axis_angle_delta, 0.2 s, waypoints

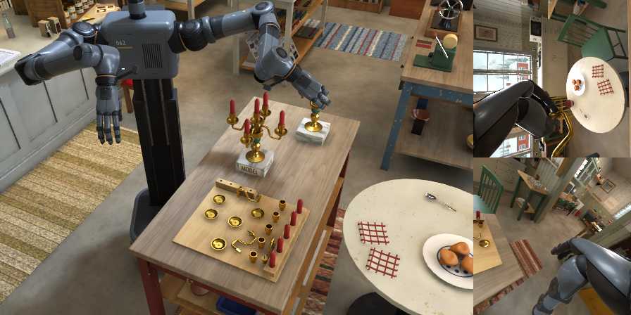R 606 -24 425, 0 0 -100, 100 0 0, 96, tips 17 -13 122, 29 106 123, 6 107 125, -18 107 121. L 503 652 429, -34 61 -72, -87 -49 -1, 9, tips 17 -34 123, 25 -60 125, 6 -59 124, -14 -43 56. Base. Camera 1732 283 1205, -77 5 -63, 7 100 0

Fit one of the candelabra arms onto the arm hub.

right position: -0.1 0.0 0.1; rotation: 0.42 -0.91 0.01 0.1
left position: -0.1 -0.1 0.1; gripper: 0.0; thumb: 0.3 -2.2 -0.8; index: -0.1 1.4 -0.5; middle: 0.0 0.8 -0.4; ring: 0.0 0.1 0.1
base: -2.3 -0.1 6.1
